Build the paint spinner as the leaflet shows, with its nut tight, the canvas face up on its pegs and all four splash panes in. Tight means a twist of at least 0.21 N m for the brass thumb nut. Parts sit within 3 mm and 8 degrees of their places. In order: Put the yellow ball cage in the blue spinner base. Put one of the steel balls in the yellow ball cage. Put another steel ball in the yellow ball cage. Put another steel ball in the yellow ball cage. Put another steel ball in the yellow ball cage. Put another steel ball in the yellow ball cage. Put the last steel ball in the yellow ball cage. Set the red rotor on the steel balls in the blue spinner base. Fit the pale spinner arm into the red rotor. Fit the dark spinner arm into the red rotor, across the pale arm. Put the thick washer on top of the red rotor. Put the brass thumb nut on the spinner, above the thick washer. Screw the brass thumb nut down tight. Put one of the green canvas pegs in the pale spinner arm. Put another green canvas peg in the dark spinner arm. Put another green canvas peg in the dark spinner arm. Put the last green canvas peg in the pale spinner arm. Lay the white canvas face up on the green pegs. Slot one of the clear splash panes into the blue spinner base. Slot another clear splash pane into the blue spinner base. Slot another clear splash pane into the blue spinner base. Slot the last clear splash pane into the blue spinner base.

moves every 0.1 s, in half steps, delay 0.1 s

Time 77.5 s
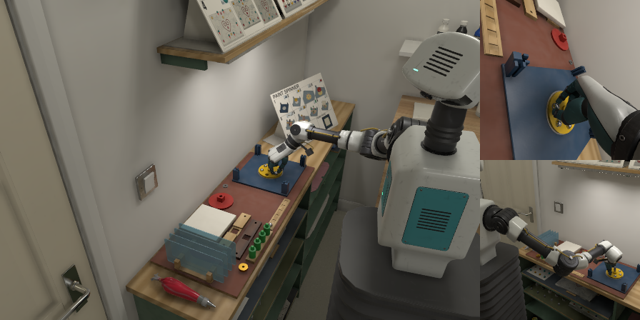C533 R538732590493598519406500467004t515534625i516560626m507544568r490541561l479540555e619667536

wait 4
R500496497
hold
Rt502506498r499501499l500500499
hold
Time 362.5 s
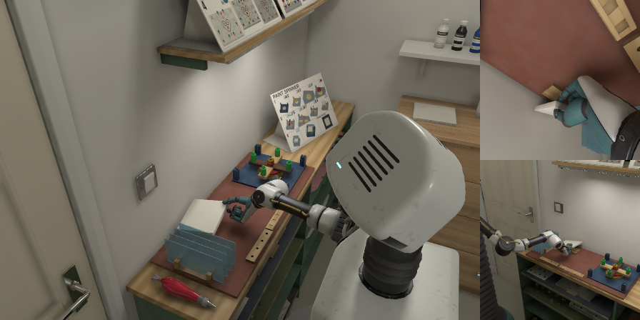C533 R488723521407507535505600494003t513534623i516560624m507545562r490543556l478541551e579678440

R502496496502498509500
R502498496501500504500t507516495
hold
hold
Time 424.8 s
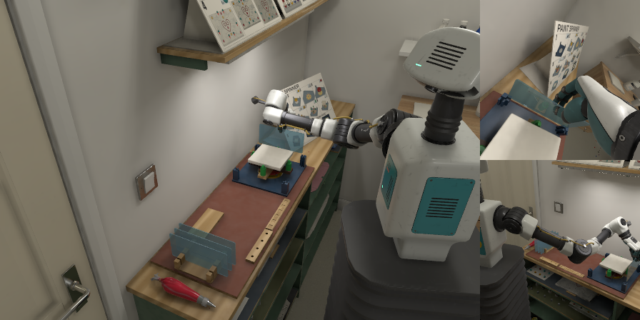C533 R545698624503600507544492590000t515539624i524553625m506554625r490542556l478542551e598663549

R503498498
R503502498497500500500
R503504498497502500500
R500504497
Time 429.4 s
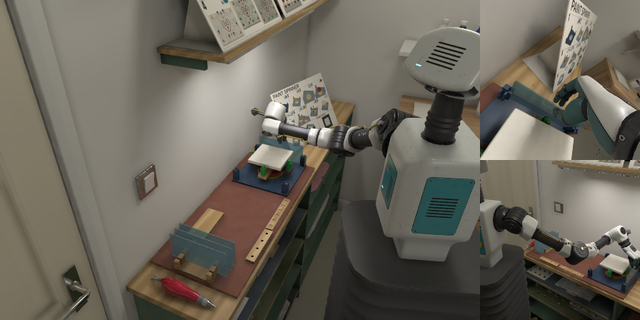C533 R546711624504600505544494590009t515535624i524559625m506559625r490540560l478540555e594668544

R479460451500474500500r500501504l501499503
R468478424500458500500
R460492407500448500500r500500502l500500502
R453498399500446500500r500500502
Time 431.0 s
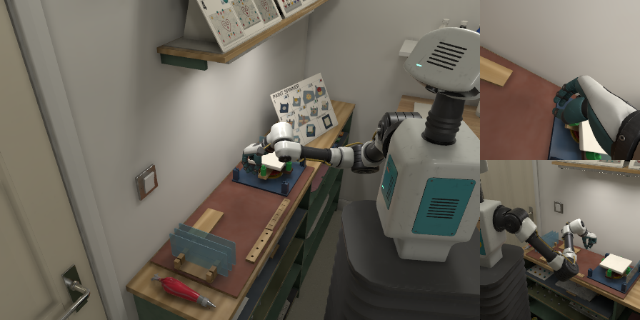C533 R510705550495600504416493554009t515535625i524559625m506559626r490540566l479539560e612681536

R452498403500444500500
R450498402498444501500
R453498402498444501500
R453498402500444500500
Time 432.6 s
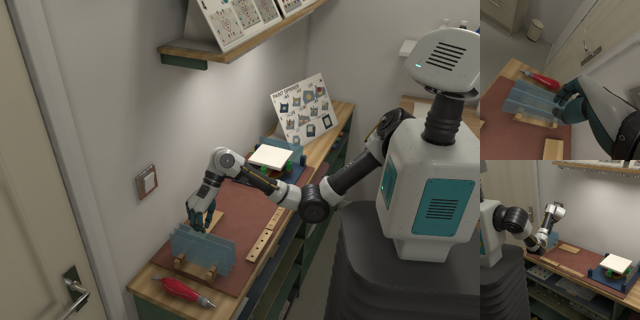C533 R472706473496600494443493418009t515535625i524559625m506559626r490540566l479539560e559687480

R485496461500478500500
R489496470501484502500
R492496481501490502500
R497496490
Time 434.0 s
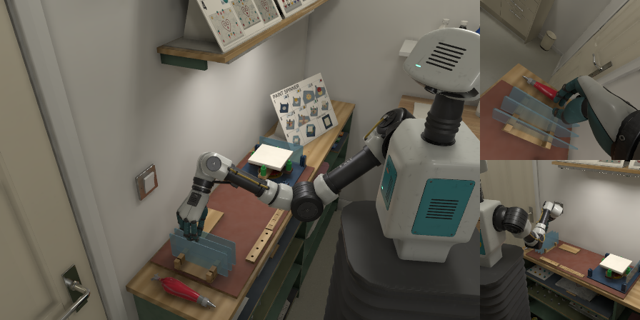C533 R469706465497600494457493410009t515535625i524559625m506559626r490540566l479539560e552681475

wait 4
R502512496
R501526494
R501532494
R501526494
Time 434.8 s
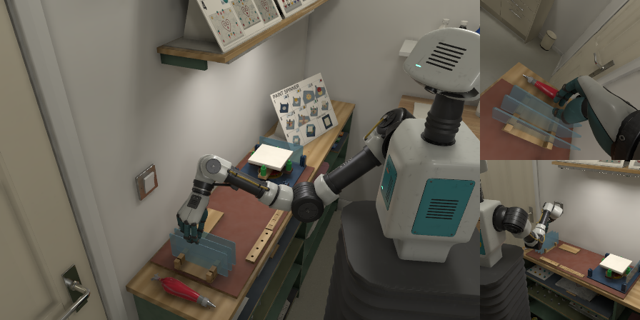C533 R469709465497600494457493410009t515535625i524559625m506559626r490540566l479539560e552681475

R502522496500500500500
R503516498
R502506499
R502500499
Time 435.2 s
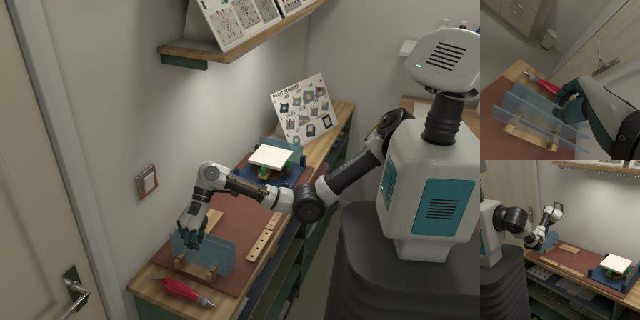C533 R468714464497600494457493410009t515535625i524559625m506559626r490540566l479539560e553682475

hold
Rt500506500i500496501m500494500
hold
Rt500506500i500494500m500494500
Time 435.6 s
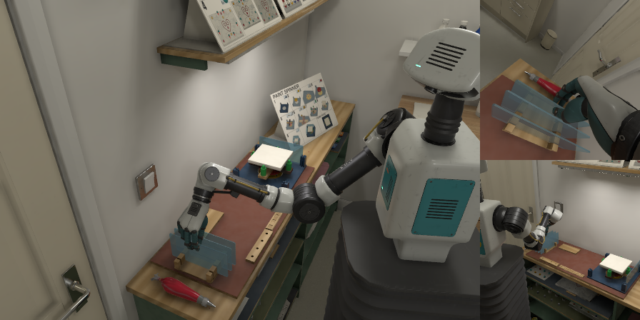C533 R468715464497600494457493410004t515538625i524557626m506555626r490540566l479539560e553682475

Rt500503499i500497499m500498499
Rt501508497i499497498m499496497r500500498l500500499
Rt501512495i499496497m499495496r500500497l501500497
Ri499496498r500500497
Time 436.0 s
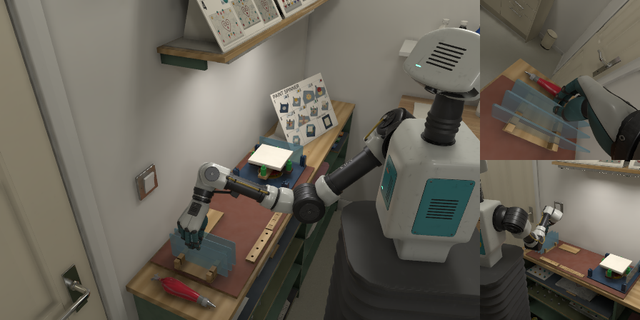C533 R468715464497600494457493410000t515540625i524554625m506554626r490540565l478539559e553682475

Ri499495499r500500497l501501497
Rt501510497m500494498r500500497
Rr500500497l500500498
Rr500500497l500500498
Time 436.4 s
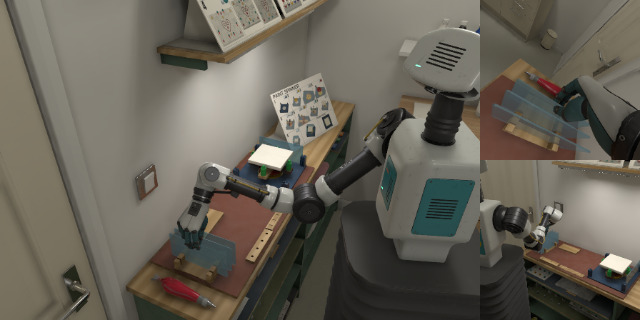C533 R468715464497600494457493410000t515540624i524554626m506554625r490540561l479540555e553682475

R503494498
R503486498r500501497l500501498
R502476499
R500462497
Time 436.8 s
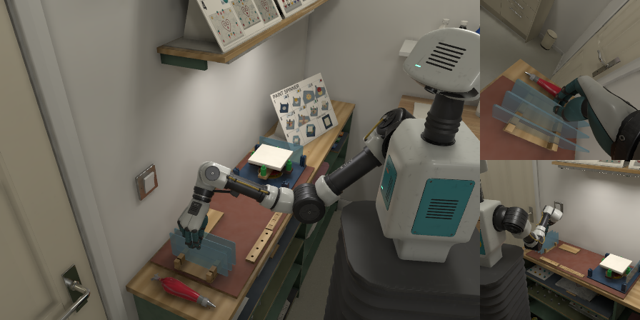C533 R469713464497600494457493410000t515540625i524554626m507554626r490541558l479540553e553682475

R500452497t501511496r500501499l500501499
R500440497
R502430499
R504420502500502500500r499501499
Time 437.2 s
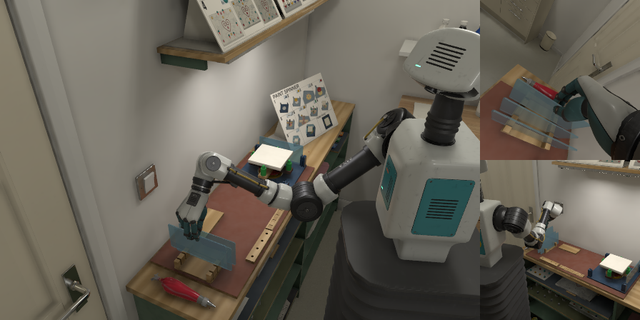C533 R468703464497600494457493410000t515540624i524554626m507554626r490542557l478541552e551680475

R507416512500504500500
R513428543500514500500
R523448574500522500500
R529476595499528498500
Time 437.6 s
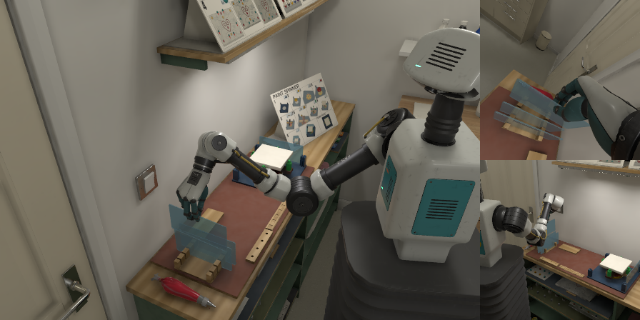C533 R470688471496600494450493413000t515540624i524554626m507554626r489542556l478542551e549677478

R531492600499532498500
R532502602500532500500
R531502603500532500500
R530502599500532500500
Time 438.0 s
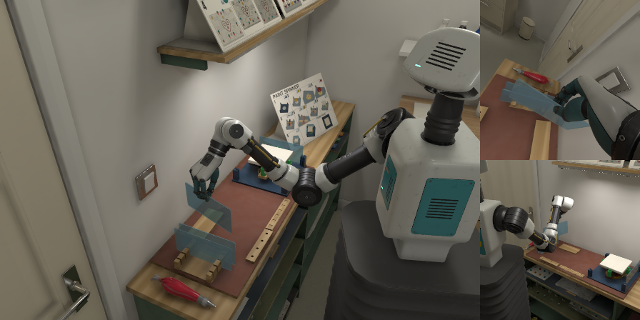C533 R476687493495600495432492427000t515540624i524554626m507554626r489542556l478542551e556682495

R529502602502534499500
R531502600500532500500
R531502600500532500500
R531502600500532500500
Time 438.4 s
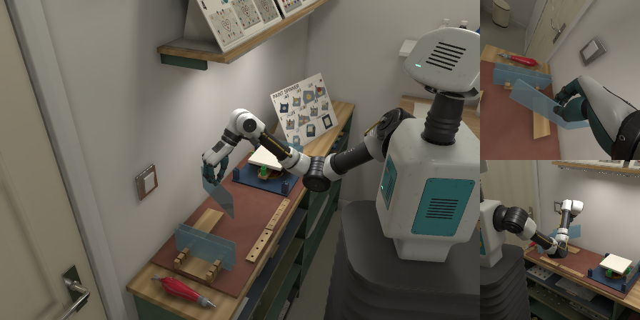C533 R482688515494600496417493445000t515540624i524554626m507554626r489542556l478542551e568683514

R529502602500532500500
R529502602500532500500
R531502603503532500500
R532502602503532500500
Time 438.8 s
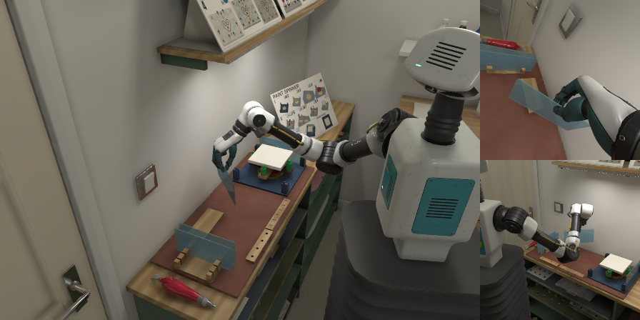C533 R488689537494600497406493467000t515540624i524554626m507554626r489542556l478542551e581678532

R531502600500532500500
R529502602500534500500
R529502602500534500500
R529500602501532502500
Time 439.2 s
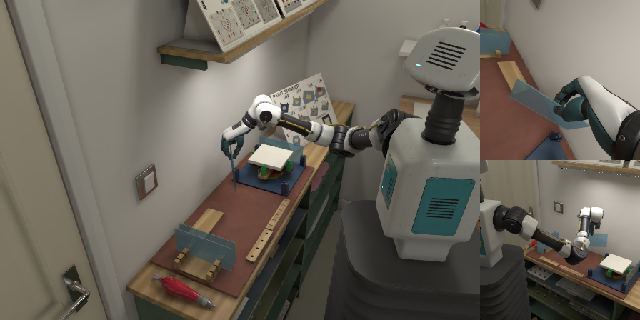C533 R494691559493600499401493490000t515540624i524554626m507554626r489542556l478542551e594669544

R530500599501532502500
R530502599502532499500
R530502599502532499500
R526500591500528500500
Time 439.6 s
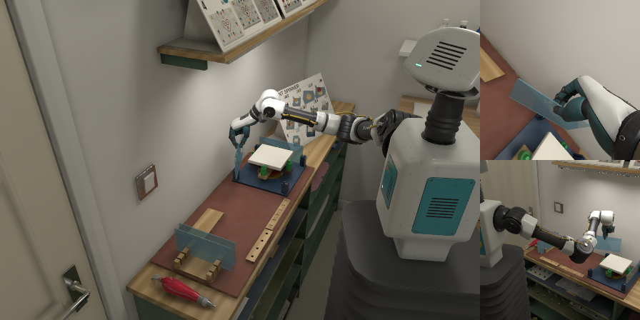C533 R500692581493600500401493513000t515540624i524554626m507554626r489542556l478542551e601660551

R524500585500528500500
R521500575503524500500
R521502568503522500500
R519500559502520499500
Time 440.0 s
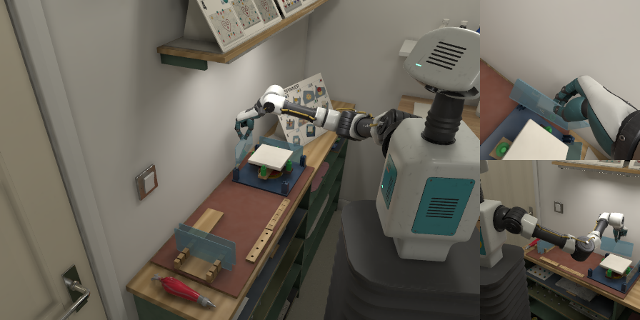C533 R504693600493600502405493532000t515540624i524554626m507554626r489542556l478542551e601657552

R517502550500518500500
R513510536503512500500
R509518524503508500500
R505518509
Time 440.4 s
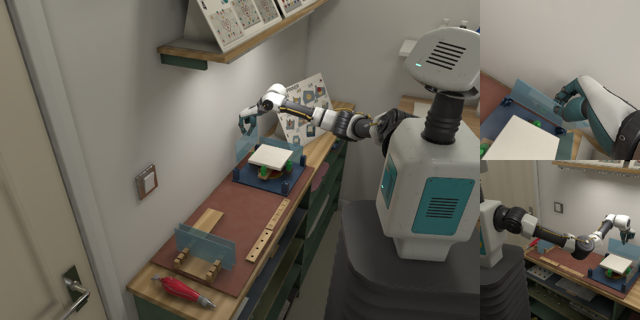C533 R507695610494600503410493542000t515540624i524554626m507554626r489542556l478542551e598657552

R503516500500502500500
hold
R502500496
hold
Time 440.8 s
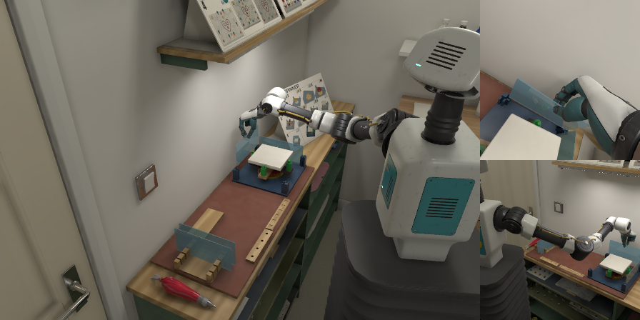C533 R507698611494600503410493543000t515540624i524554626m507554626r489542556l478542551e596659551

hold
hold
hold
hold
R502494496
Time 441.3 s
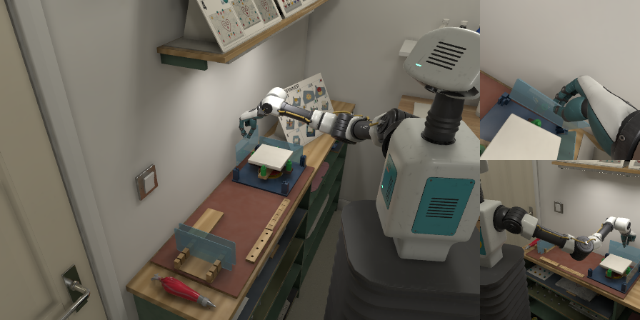C533 R508698611494600503410493543000t515540624i524554626m507554626r489542556l478542551e596659551

hold
hold
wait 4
R500496497
R500498497501500502500
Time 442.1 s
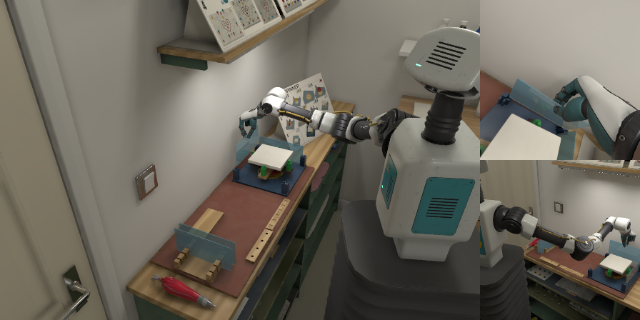C533 R508698611494600503410493543000t515540624i524554626m507554626r489542556l478542551e597659551

R502502496502498503500
R502502496
R502502496500498503500
R500500497501498504500
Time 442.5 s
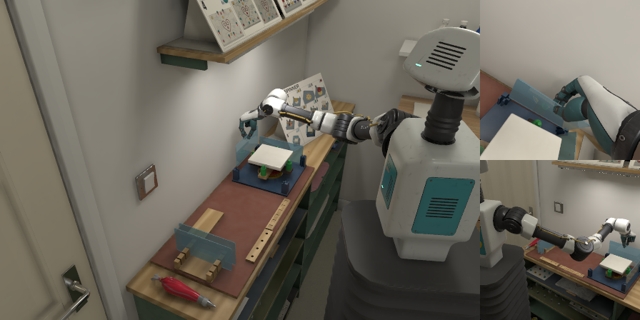C533 R507699611492600504410491542000t515540624i524554626m507554626r489542556l478542551e597659551

R500500497
R502500496
hold
hold
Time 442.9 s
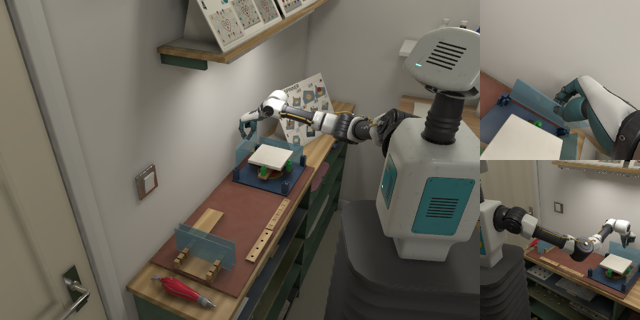C533 R507700611491599504410490542000t515540624i524554626m507554626r489542556l478542551e598659551

hold
R502496499i499496498m499494496l500500499
R502502499
R502506496
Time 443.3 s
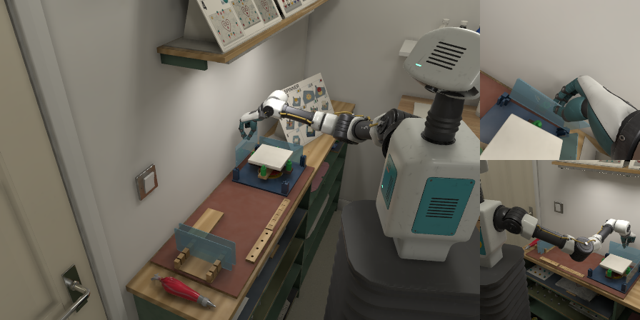C533 R507700611490599504410490542000t515540624i524554625m506553625r489543556l478542551e598659551

R502508496
R502508496
R502508496
R502508496
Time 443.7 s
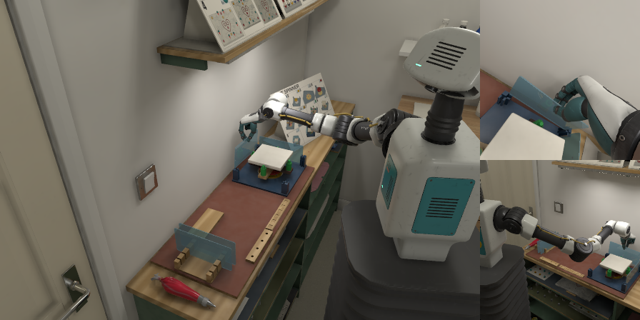C533 R507703611490599504410490542000t515540624i524554625m506554625r489543556l478542551e598660550

R502508496
R502508496
R502508496
R502508496
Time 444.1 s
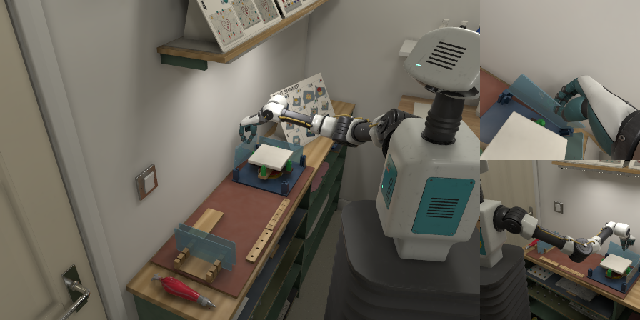C533 R507705611490599504410490542000t515540624i524554625m506554625r489543556l478542551e597661549

R500508497
R500508497
R502508496
R502508496
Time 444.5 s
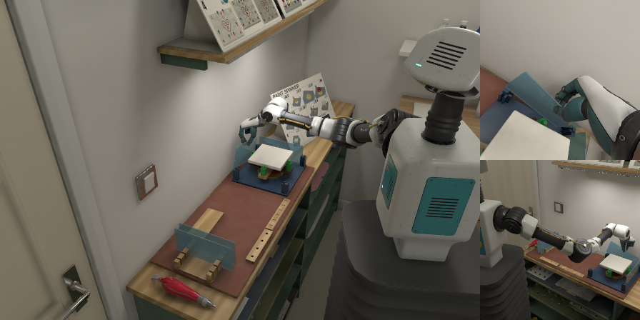C533 R507708611490599504410490542000t515541624i524554625m506554625r489543556l478542551e596663549

R502496496
hold
hold
R500496497
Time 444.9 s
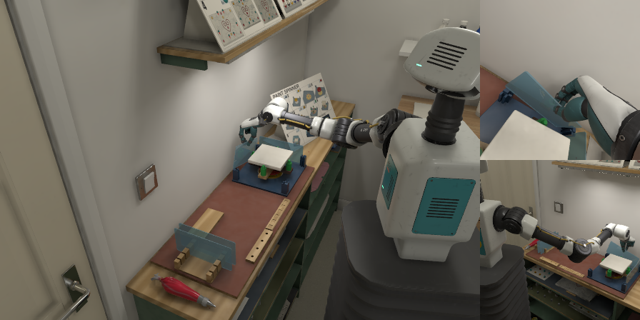C533 R507708611490599504410490542000t515541624i524555625m506554625r489543556l478542551e596663549

hold
hold
R502490496
R502482496
R500474497
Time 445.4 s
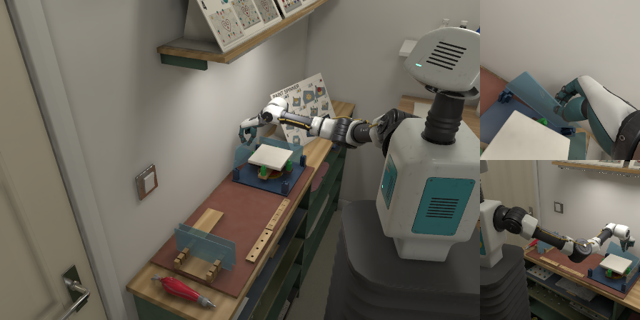C533 R507707611491599504410490542000t515541624i524555625m506554625r489543556l478542551e597663549

R500468497
R502460496
R502456496t500510497m500495498
R502456496
